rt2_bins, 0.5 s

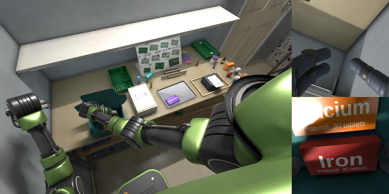R 607 2 841, 23 -4 -97, 18 98 0, 104, tips 0 -61 145, 12 60 146, -12 60 147. L 641 269 1123, 64 -10 -76, -12 97 -22, 25, tips 0 21 145, 12 -20 147, -12 -21 147. Base. Head -28 55. Camera 99 -32 1710, 50 -27 -82, -47 -89 0

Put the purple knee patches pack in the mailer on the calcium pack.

0 121 127 171 127 121 129 41 128 127 128 128 129 128 128 129 128 128 128 128 128 128 128 204 128 128 128 128 128 128 128 128 128 128 128 128 128 128
